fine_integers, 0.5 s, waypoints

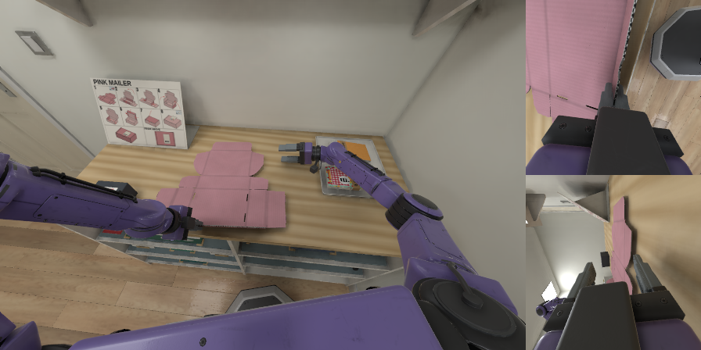R 656 -171 896, 32 93 -19, 10 -23 -97, 70. L 392 180 860, 24 -29 -93, -94 17 -30, 7. Base. Head -8 52. Camera 125 -10 1449, 61 -8 -79, -14 -99 0
65564,-17127,89608,-17712,1408,-3618,7024,39175,17962,86022,-19290,23990,-6056,711,0,0,0,-1378,9086

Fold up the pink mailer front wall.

65530,-17150,89653,-17708,1404,-3623,7024,37811,12867,89433,-20489,24044,-8090,0,-11,0,-2,-1376,9086
